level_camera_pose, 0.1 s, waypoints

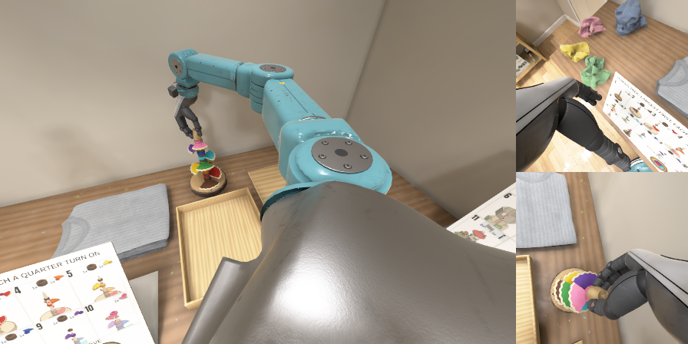R -221 371 593, 37 91 -21, -79 42 44, 22, tips 15 28 124, 23 64 124, 7 67 125. L -545 225 -30, 42 86 27, 88 -47 12, 96, tips 15 12 123, 21 -106 124, 4 -106 125. Base. Head -71 43. Camera 630, 0 69 73, 100 0 0
R445593398537591479421542544022t500500500i500500500m500500500 L364556242542586527588453512096t500500500i500500500m500500500 B500500500 E500500

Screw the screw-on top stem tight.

R445593398530590470436543564008t502517495i499496499m500491497 E501500
